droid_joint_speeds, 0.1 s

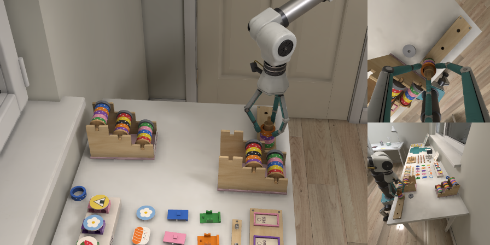R joints 80 112 -99 131 -101 70 24, 224 -431 81, 0 0 -100, -100 8 0, 41, tips 0 -28 199, 24 13 199, -22 12 199. Torso joints 325. Base. Camera 629 727 1115, -10 -76 -64, -99 15 -2

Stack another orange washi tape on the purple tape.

[0.01, 0.02, 0.05, 0.02, 0.03, 0.05, -0.01, 0.75, 0.000, -0.018, 0.000, 0.000, 0.000, 0.000, -0.016, 0.004, 0.001, 0.000, 0.000, 0.000, 0.00]
